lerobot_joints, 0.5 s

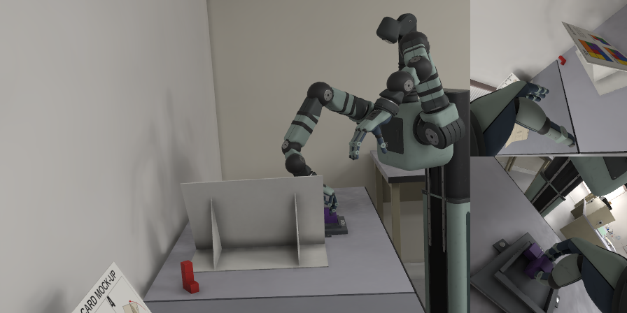R joints 121 -15 5 88 -45 -53 -109, 390 -23 59, 0 -1 -100, -91 42 -1, 21, tips 13 21 104, 20 55 105, 6 55 105, -8 36 47. L joints 160 -2 -55 102 -50 -26 -9, 468 402 340, 0 -1 -100, -100 0 0, 81, tips 13 10 103, 18 -89 104, 3 -89 105, -11 -90 102. Torso joints 703. Base. Camera 1295 1764 655, -31 -93 -19, -94 33 -8
{"right_j1.pos": 121.2, "right_j2.pos": -14.8, "right_j3.pos": 5.5, "right_j4.pos": 88.5, "right_j5.pos": -44.5, "right_j6.pos": -52.9, "right_j7.pos": -108.8, "right_grip.pos": 26, "right_thumb_x.pos": 13.1, "right_thumb_y.pos": 21.4, "right_thumb_z.pos": 104.1, "right_index_x.pos": 19.6, "right_index_y.pos": 54.5, "right_index_z.pos": 105.4, "right_middle_x.pos": 5.6, "right_middle_y.pos": 54.6, "right_middle_z.pos": 104.8, "right_ring_x.pos": -8.5, "right_ring_y.pos": 35.8, "right_ring_z.pos": 46.8, "left_j1.pos": 160.2, "left_j2.pos": -1.7, "left_j3.pos": -54.5, "left_j4.pos": 102.1, "left_j5.pos": -50.5, "left_j6.pos": -26.0, "left_j7.pos": -8.7, "left_grip.pos": 100, "left_thumb_x.pos": 12.6, "left_thumb_y.pos": 10.3, "left_thumb_z.pos": 103.3, "left_index_x.pos": 17.7, "left_index_y.pos": -89.0, "left_index_z.pos": 104.3, "left_middle_x.pos": 3.4, "left_middle_y.pos": -89.5, "left_middle_z.pos": 105.3, "left_ring_x.pos": -10.5, "left_ring_y.pos": -90.1, "left_ring_z.pos": 102.1, "t1.pos": 702.5, "forward.pos": 0.0, "left.pos": 0.0, "turn_left.pos": 0.0}

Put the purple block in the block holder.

{"right_j1.pos": 121.1, "right_j2.pos": -14.7, "right_j3.pos": 5.7, "right_j4.pos": 88.4, "right_j5.pos": -44.2, "right_j6.pos": -53.1, "right_j7.pos": -109.0, "right_grip.pos": 31, "right_thumb_x.pos": 13.0, "right_thumb_y.pos": 18.4, "right_thumb_z.pos": 104.5, "right_index_x.pos": 19.8, "right_index_y.pos": 56.7, "right_index_z.pos": 105.6, "right_middle_x.pos": 5.2, "right_middle_y.pos": 56.0, "right_middle_z.pos": 105.3, "right_ring_x.pos": -8.5, "right_ring_y.pos": 35.8, "right_ring_z.pos": 46.7, "left_j1.pos": 160.2, "left_j2.pos": -1.7, "left_j3.pos": -54.5, "left_j4.pos": 102.0, "left_j5.pos": -50.5, "left_j6.pos": -26.0, "left_j7.pos": -8.6, "left_grip.pos": 100, "left_thumb_x.pos": 12.6, "left_thumb_y.pos": 10.3, "left_thumb_z.pos": 103.3, "left_index_x.pos": 17.7, "left_index_y.pos": -89.0, "left_index_z.pos": 104.3, "left_middle_x.pos": 3.4, "left_middle_y.pos": -89.5, "left_middle_z.pos": 105.3, "left_ring_x.pos": -10.5, "left_ring_y.pos": -90.1, "left_ring_z.pos": 102.1, "t1.pos": 702.0, "forward.pos": 0.0, "left.pos": 0.0, "turn_left.pos": 0.0}
